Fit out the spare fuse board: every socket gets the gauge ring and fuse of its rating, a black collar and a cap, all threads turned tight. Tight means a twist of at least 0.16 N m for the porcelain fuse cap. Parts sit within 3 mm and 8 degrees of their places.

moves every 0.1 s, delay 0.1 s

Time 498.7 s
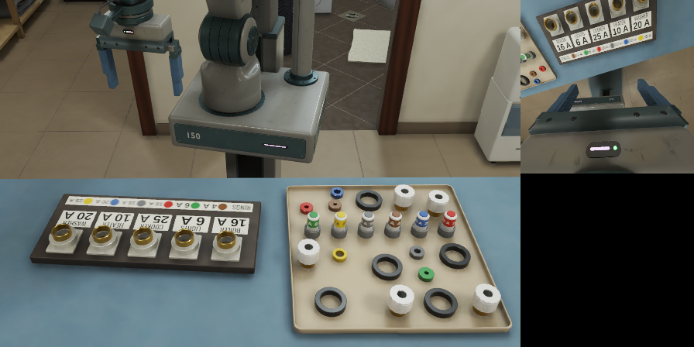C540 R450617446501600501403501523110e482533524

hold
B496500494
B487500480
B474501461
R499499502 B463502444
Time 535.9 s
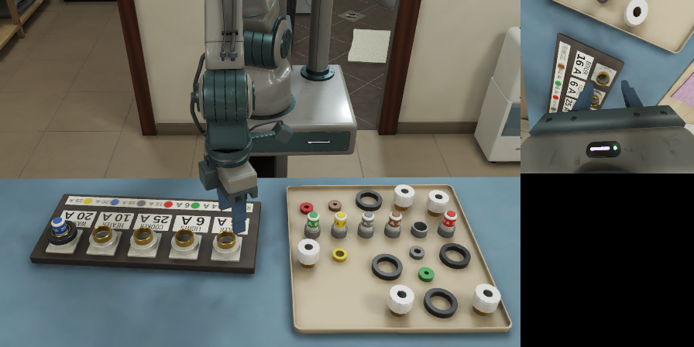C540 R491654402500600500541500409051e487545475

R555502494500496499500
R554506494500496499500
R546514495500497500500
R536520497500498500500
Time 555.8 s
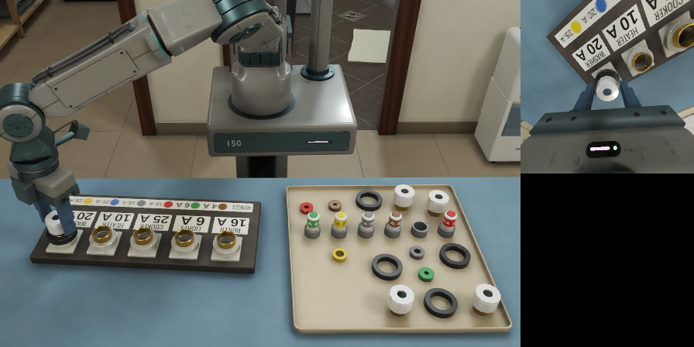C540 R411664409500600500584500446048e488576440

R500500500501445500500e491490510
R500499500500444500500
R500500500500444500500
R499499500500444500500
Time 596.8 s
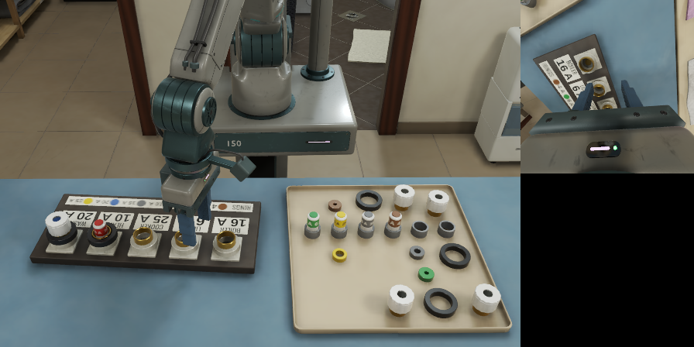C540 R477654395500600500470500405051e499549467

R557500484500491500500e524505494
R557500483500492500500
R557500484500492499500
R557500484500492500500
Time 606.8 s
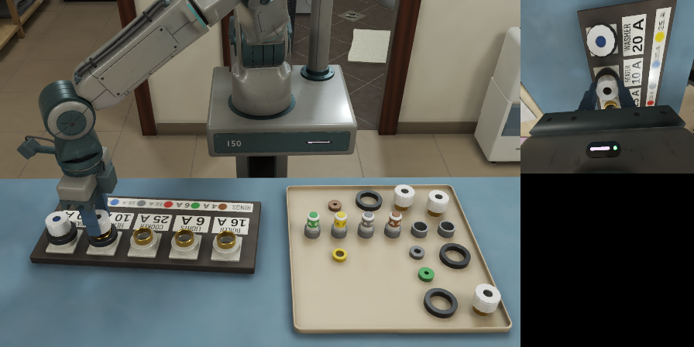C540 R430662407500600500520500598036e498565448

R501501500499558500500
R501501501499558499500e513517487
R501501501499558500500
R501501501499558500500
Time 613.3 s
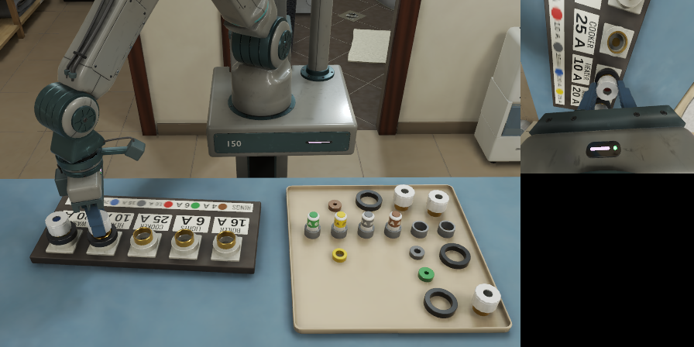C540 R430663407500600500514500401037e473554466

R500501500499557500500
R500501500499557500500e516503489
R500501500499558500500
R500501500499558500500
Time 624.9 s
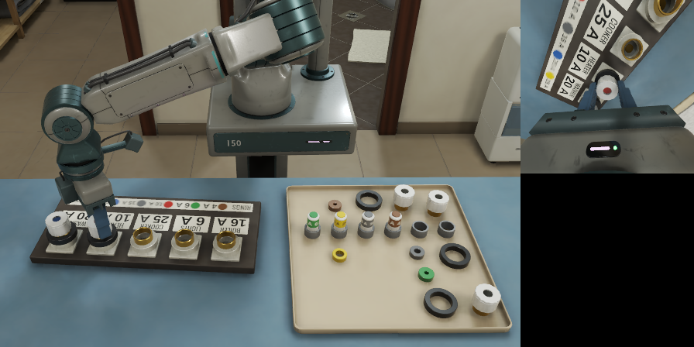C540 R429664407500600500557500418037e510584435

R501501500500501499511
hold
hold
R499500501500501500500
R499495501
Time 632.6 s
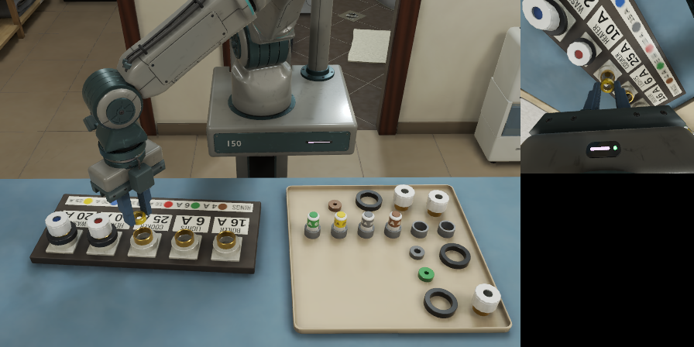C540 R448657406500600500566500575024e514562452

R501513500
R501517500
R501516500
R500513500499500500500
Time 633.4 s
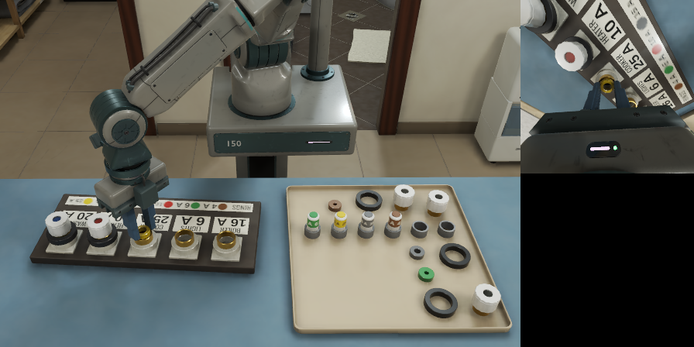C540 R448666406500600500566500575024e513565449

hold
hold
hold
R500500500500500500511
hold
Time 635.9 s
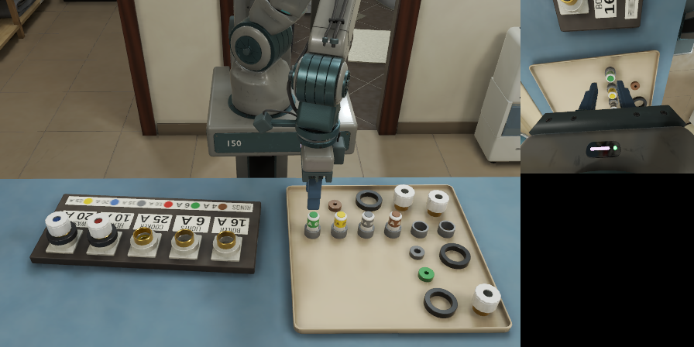C540 R525656416500600500501500600035e541548487

R531518503500494499500
R515517501
R503513500
R500506500500500500500
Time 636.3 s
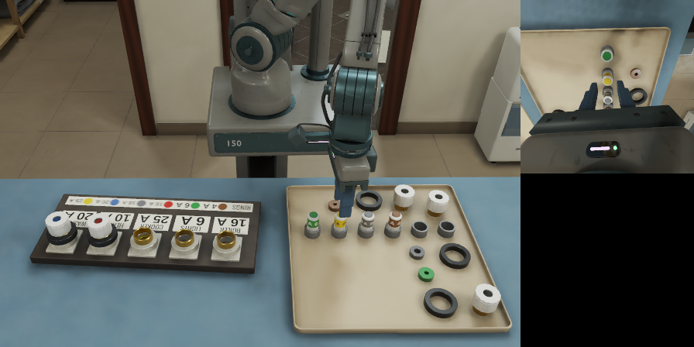C540 R536662417500600500494500600035e547551488

hold
hold
hold
R499509500
R499517501
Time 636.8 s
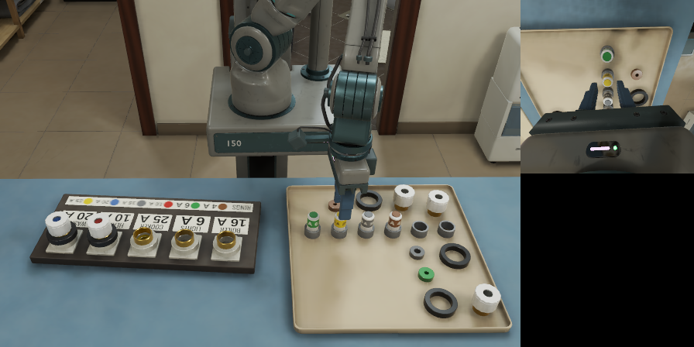C540 R536663417500600500494500600035e547552487

R499520500e508510490
R499515500
R500509500
hold
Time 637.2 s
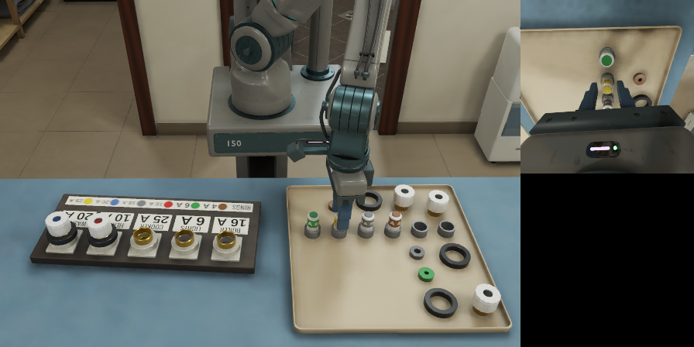C540 R536670417500600500494500600035e550555484

hold
R500499500500500500465
hold
R500500500
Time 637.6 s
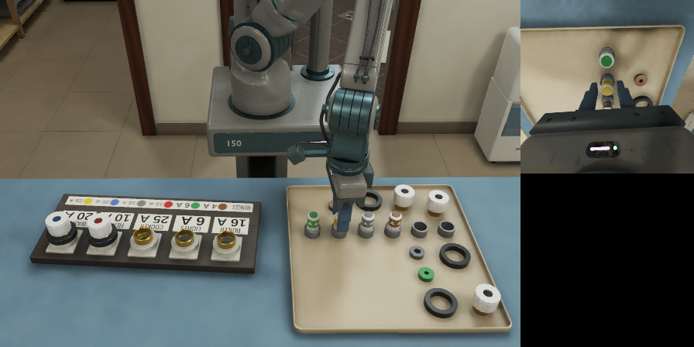C540 R536671417500600500494500600034e550555483

hold
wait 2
R500491500
R499480500
R497465500500498500500
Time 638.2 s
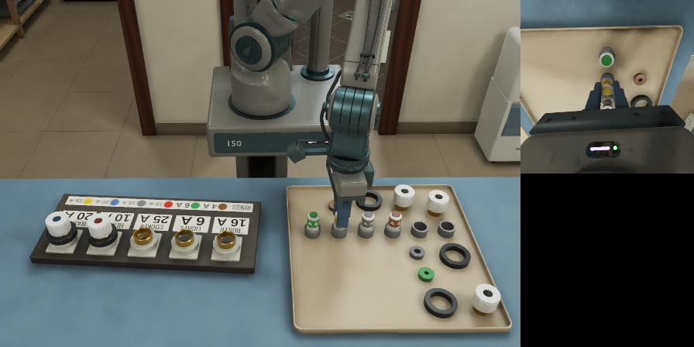C540 R536669417500600500494500600021e550555484

R493455500501495500500
R484450498501491500500
R472453497500489500500
R460464496500488500500
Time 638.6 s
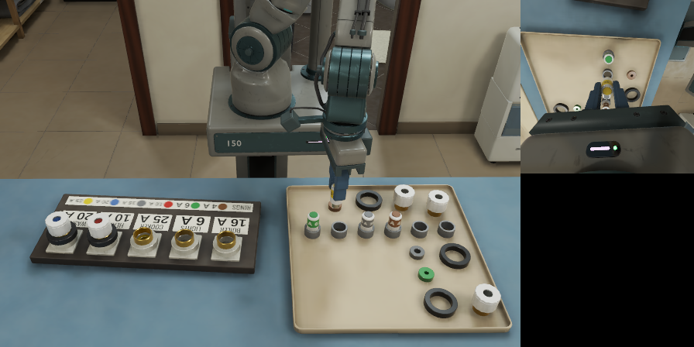C540 R532651416500600500485500599021e542547491

R451476495500488500500e475490498
R445488493500488501500
R444495493500488501500
R443499494500488501500
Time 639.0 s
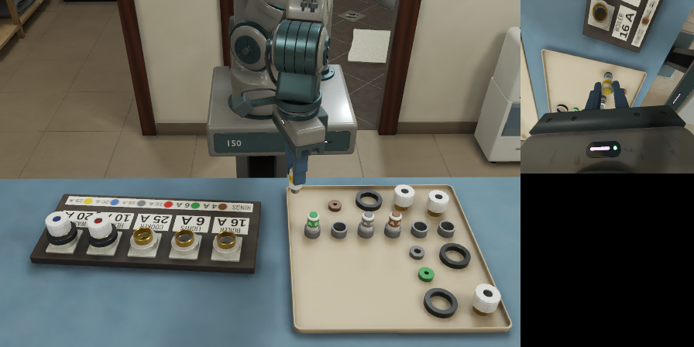C540 R512642414500600500468500595021e531543491

R442500494500488500500
R442500494500488500500
R442500493500488501500
R443499493500488501500
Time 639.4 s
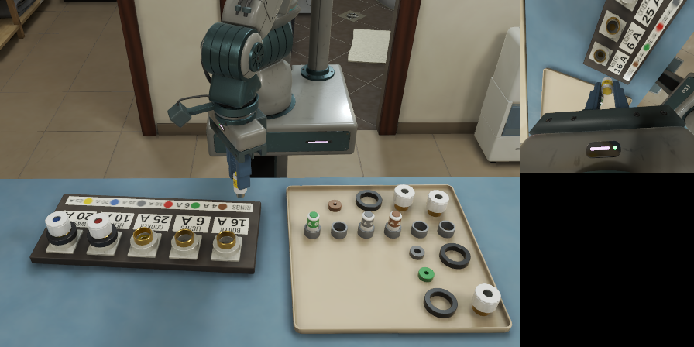C540 R488642411501600500453500588021e523543483

R443499494500488501500e481508476
R443500494500488500500e480510475
R443501494500488500500
R446504493500488501500
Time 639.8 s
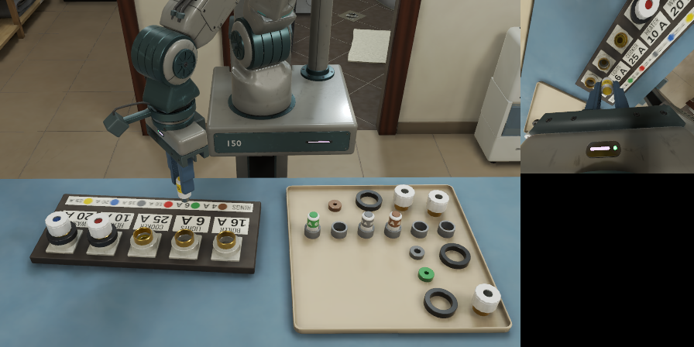C540 R465642408501600501438500579021e514546474

R451507494500488501500
R467512496499490501500
R483516498499493500500
R495516500500496500500
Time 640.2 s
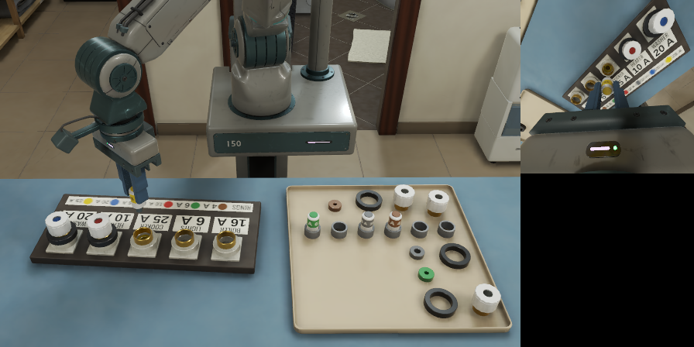C540 R448646406500600500427500568021e505550465

R499514500
R499508500
hold
hold
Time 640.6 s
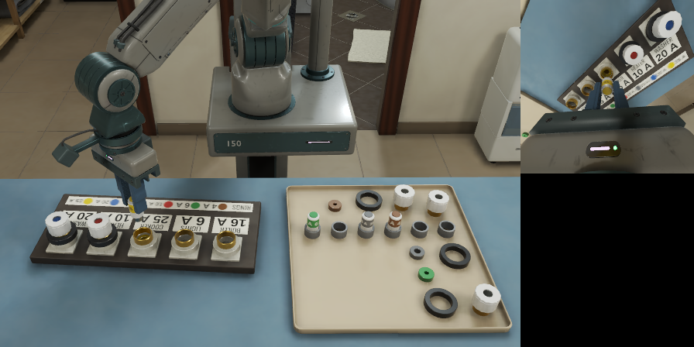C540 R447650406500600501425500567021e503552462

hold
R502507500
R503514500
R502521500
R500522500499500500500
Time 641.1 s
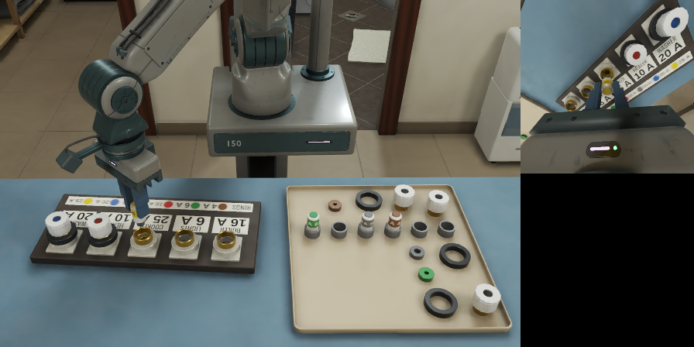C540 R448654406500600501425500567021e503553461

R500520500
R501517501e502507492
R500513500e502506493
R500510500
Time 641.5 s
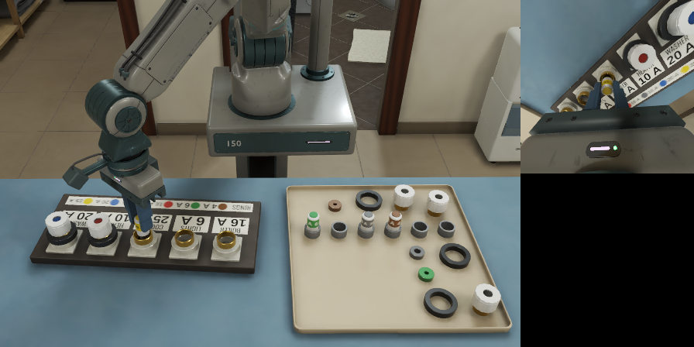C540 R448662406500600500425500567021e503556458

R500506500
hold
hold
hold
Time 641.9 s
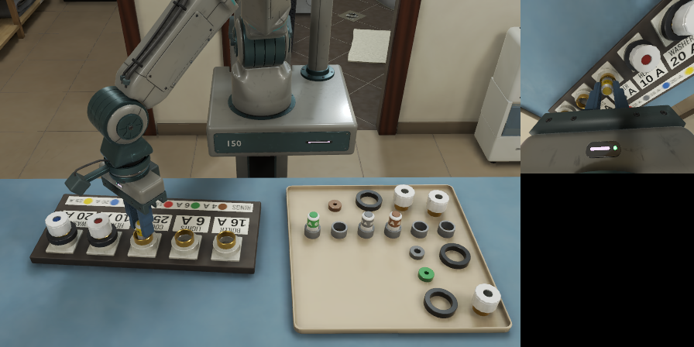C540 R448664406500600500425500567021e503557456

hold
R499502500
R498504500500500500511
hold
hold
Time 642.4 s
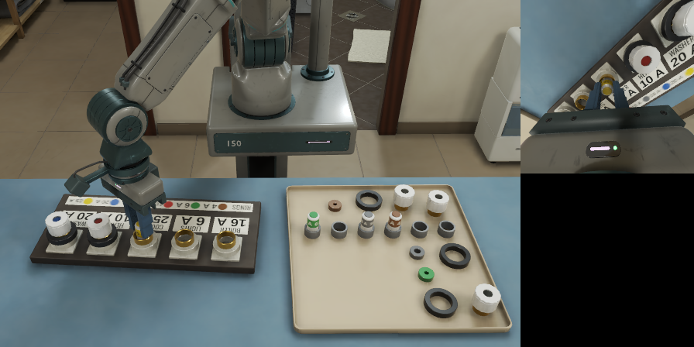C540 R448665406500600500425500567031e502557456

hold
R500498500
R500491500
R502482501500499500532
R512476504500496500500
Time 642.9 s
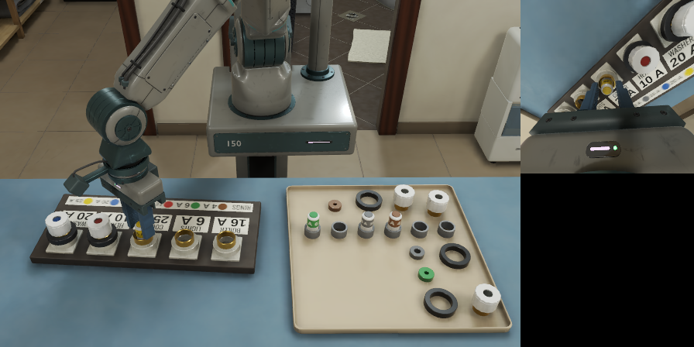C540 R448664406500600500425500567032e502557456

R525477507500492500500
R541483511500487500500
R551491514500484500500
R556496516501482500500
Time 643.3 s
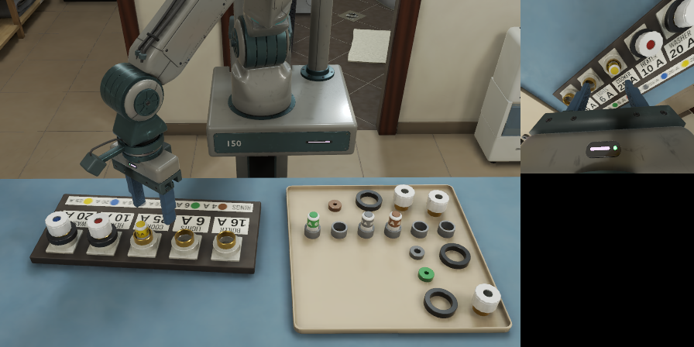C540 R457655409500600500419500558064e507550465

R557499517501481500500e518484531
R557500516500481500500e515486530
R557500516500481500500e511488530
R557500516500481500500e508490529
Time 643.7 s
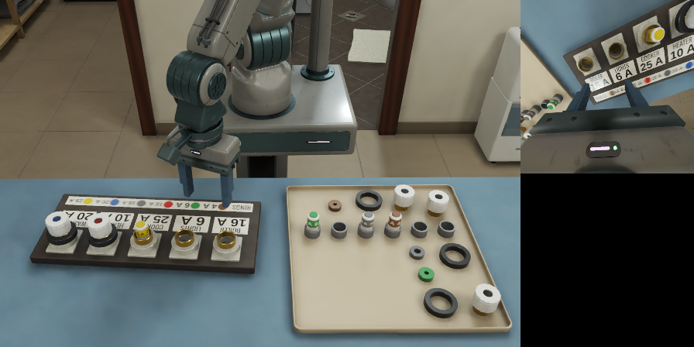C540 R480654416500600500406500535064e514543479

R557500517501481500500
R557500517501481500500
R557500516500481499500
R557500516500481499500
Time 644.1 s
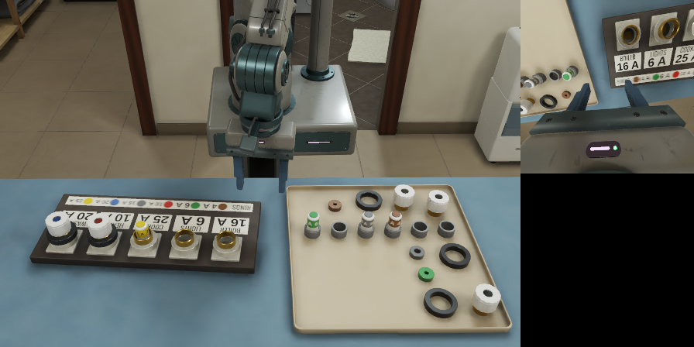C540 R503654423499600500400499509064e516539490

R557500516500481500500
R557500516500481500500
R557501517500481500500
R557502517501481499500
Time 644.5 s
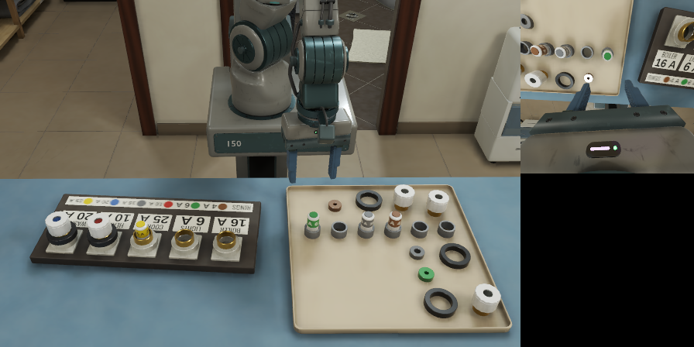C540 R526654429499600500402499482064e518538496

R556505516501482499500
R548512513500485500500e522505499
R538518511500489500500e524507496
R523519506500494499500
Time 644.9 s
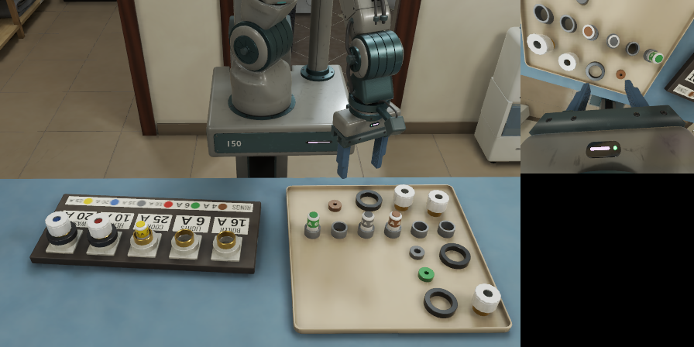C540 R548657436499600500409499459064e525539498

R509516502500498499500
R500509500
hold
R500500500
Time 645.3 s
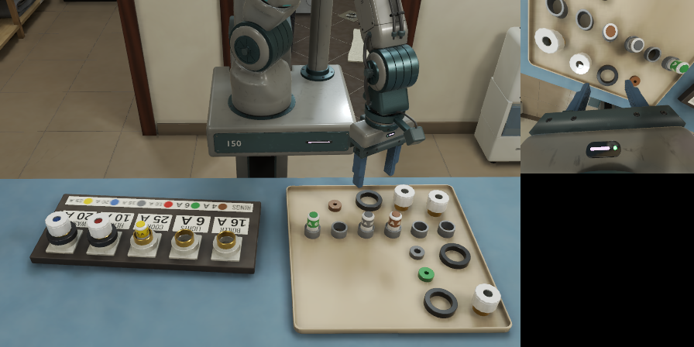C540 R554663438500600500411500454064e530541495

hold
R500502500
R499509500
R498519501
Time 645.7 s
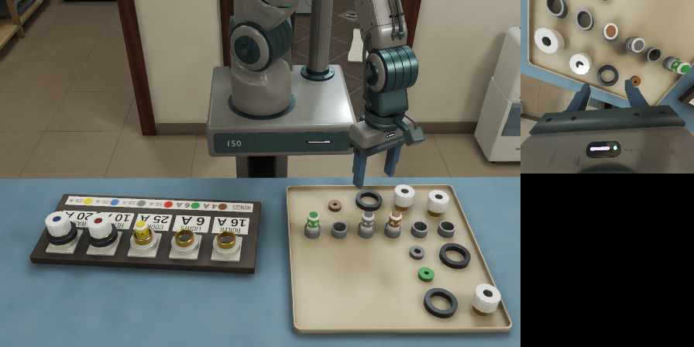C540 R554664438500600500411500454064e530541495

R499528501
R500532500
R500527500
R499518500
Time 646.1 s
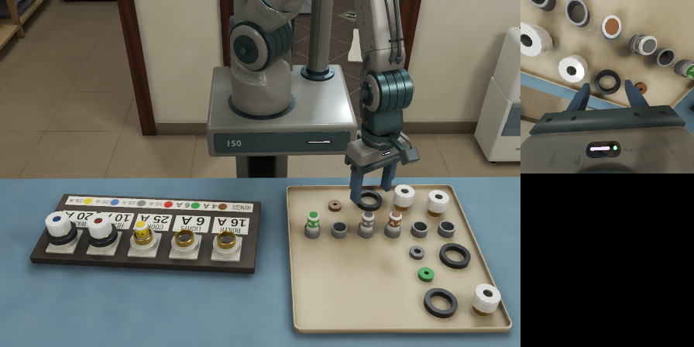C540 R554675438500600500411500454064e535545489

R499508500
hold
hold
R500500500500500500460
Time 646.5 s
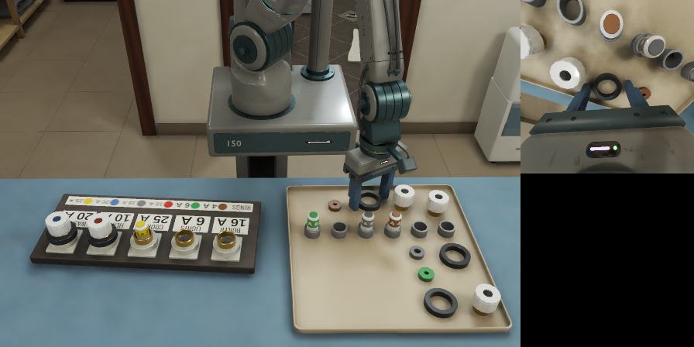C540 R553678438500600500411500454064e537547486

R500500500500500500460
R500500500500500500460
R500500500500500500490
R500500500500500500490
R500500500500500500490
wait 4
R500491501
R500480501
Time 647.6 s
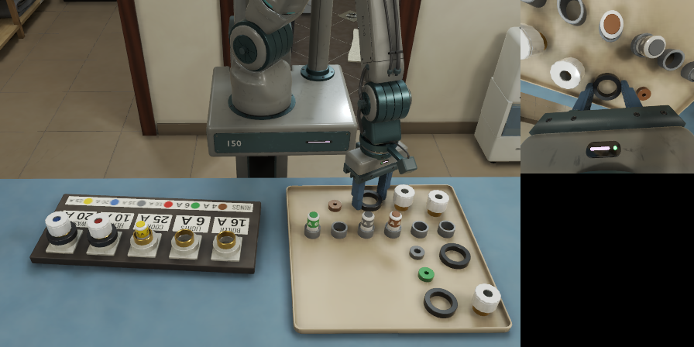C540 R554678438500600500411500454050e537547486

R499465500
R496455499500499500500
R487450496500498500500
R476453493500496500500
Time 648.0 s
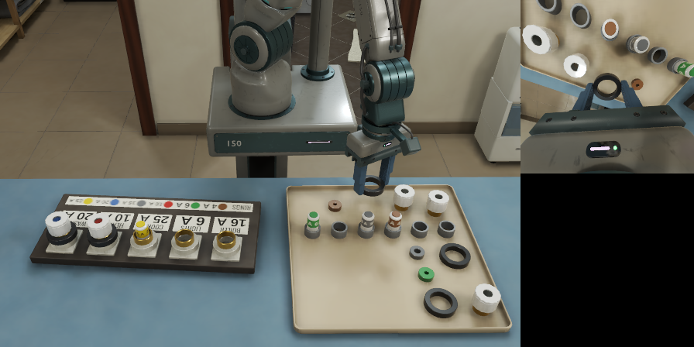C540 R553666438500600500412500453050e531542494

R463464489500494500500
R454476487501492501500
R448488485501492501500
R446495484500492501500
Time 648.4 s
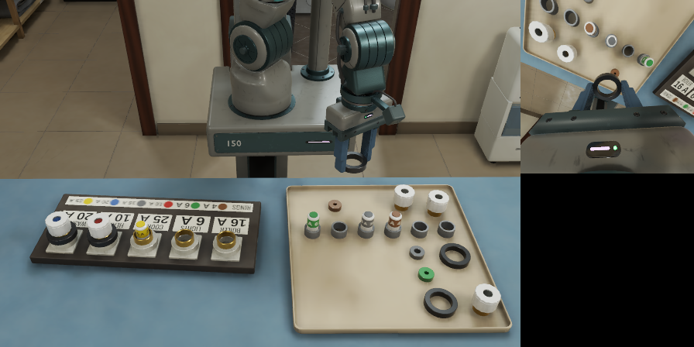C540 R540650434500600500416500446050e518537500

R445499484500491500500e492500494
R444500484500491500500
R445500484500491501500
R445500484499491501500
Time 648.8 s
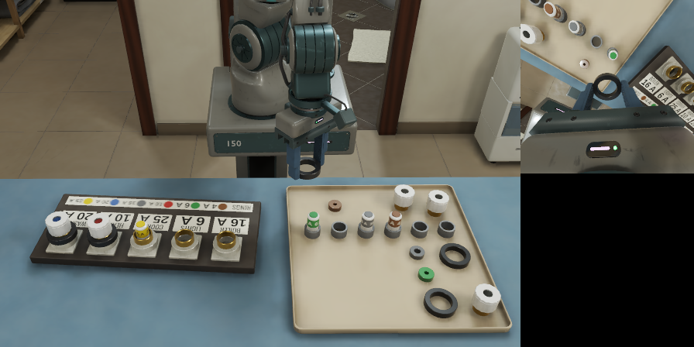C540 R518649427501600500423501436050e513537497

R445500484499491501500
R444500484500491501500
R445500484500492501500
R445500484500492501500
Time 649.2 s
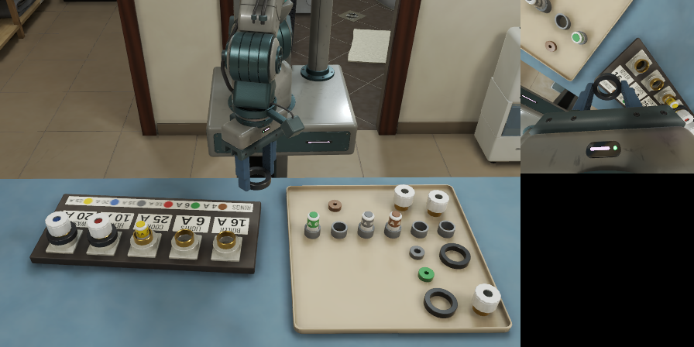C540 R495649420500600500432500427050e510538490

R445499484500491501500
R445499484500491500500
R445500484500491500500e486512472
R445502484499491500500e484514471
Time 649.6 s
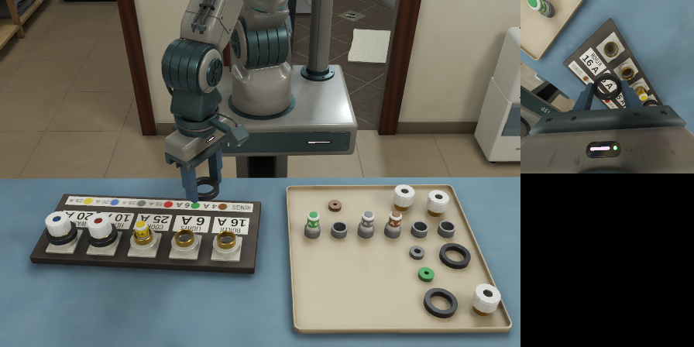C540 R473649414500600501441501419050e505542480

R449504485500491501500
R454507487500492501500
R469512491500493501500
R484516495499495500500
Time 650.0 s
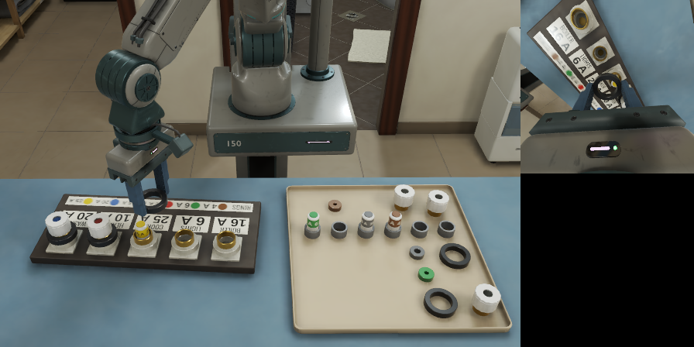C540 R452651407500600501451501413050e498548469

R495516498499497500500
R499513500
R500508500
hold
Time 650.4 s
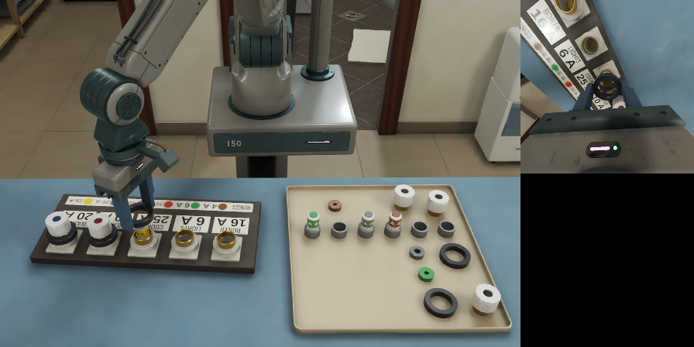C540 R448657406500600500456500410050e495551464

hold
hold
R500506500497500502500
R500512501494500504500
R501516502493500504500
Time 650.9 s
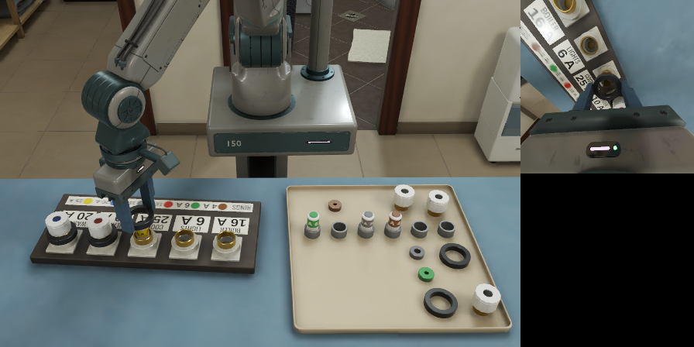C540 R448658406499600499456498410050e495551464

R501516502493500504500
R500514501495500502500
R500511500
R499506498
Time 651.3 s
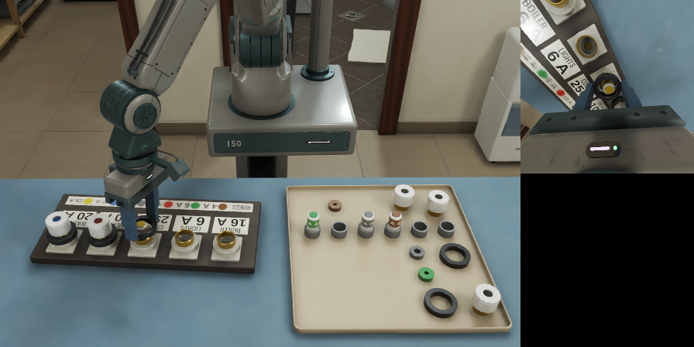C540 R448665407495599490456488411050e495550466

R499503497
R499501498503500499500
R500502499507500497500
R500502500508500496500
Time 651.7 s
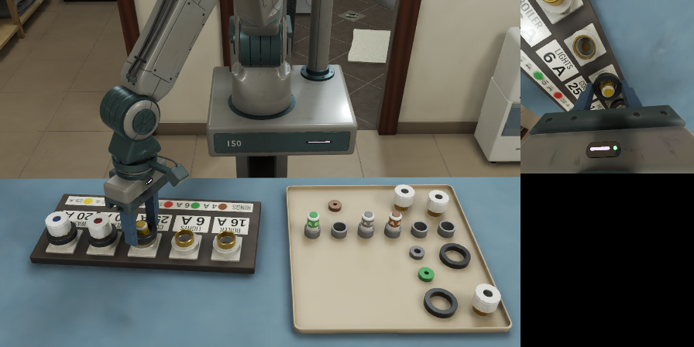C540 R448667406495599491456489411050e494551464

R500502501507500497500
hold
R500500500501500499500
hold
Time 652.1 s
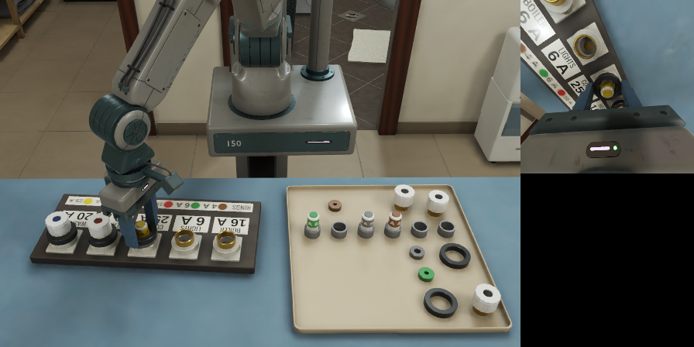C540 R448667406499600500456500410050e493554460

hold
R500503500
R500505500
R500506501
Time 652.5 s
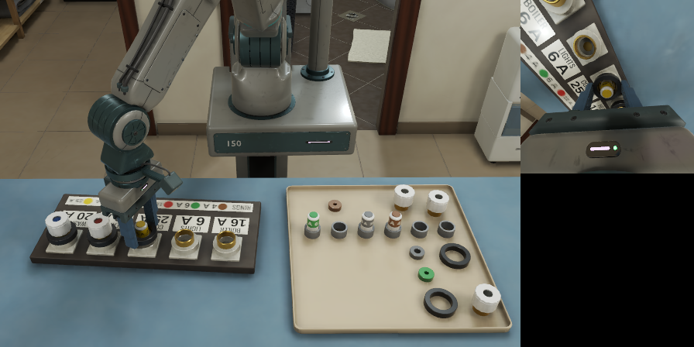C540 R448668406500600500456500410050e493554460

R500504500500500500511
R500502500
hold
hold
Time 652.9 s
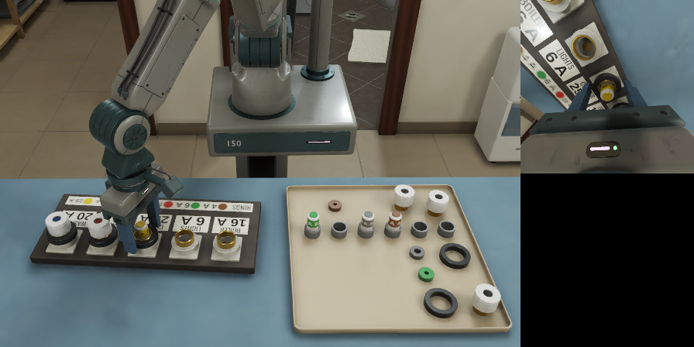C540 R448669406500600500456500410061e493555459

R500498500
R500491500
R500482500e507494507
R503472501
R510468503500500500490
